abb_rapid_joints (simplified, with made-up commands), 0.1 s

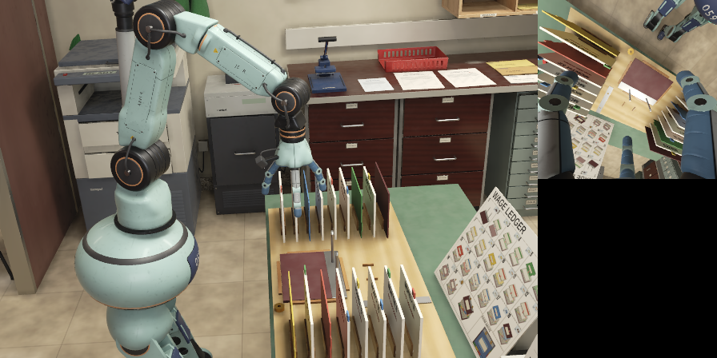R joints 22 7 112 2 57 -113, 384 -152 344, 0 0 -100, 0 100 0, 142, tips 0 -82 147, 71 41 147, -71 41 147. Torso joints 321. Base. Camera 310 -1528 1058, 1 90 -44, 100 -4 -5
MoveAbsJ [22.2,7.1,111.9,1.8,57.4,-113.1], v10, fine, tool0;
g_MoveTo 142.1;
Set_thumb [0.0,-81.8,146.7];
Set_index [70.7,40.8,146.7];
Set_middle [-70.7,40.8,146.7];
Set_torso [321.3];
Set_base [0.0,0.0,0.0];

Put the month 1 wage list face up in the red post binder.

MoveAbsJ [22.3,6.8,112.8,1.5,55.8,-109.5], v40, fine, tool0;
g_MoveTo 124.5;
Set_thumb [0.0,-69.8,146.7];
Set_index [60.7,34.8,146.7];
Set_middle [-60.7,34.8,146.7];
Set_base [0.1,0.1,0.0];
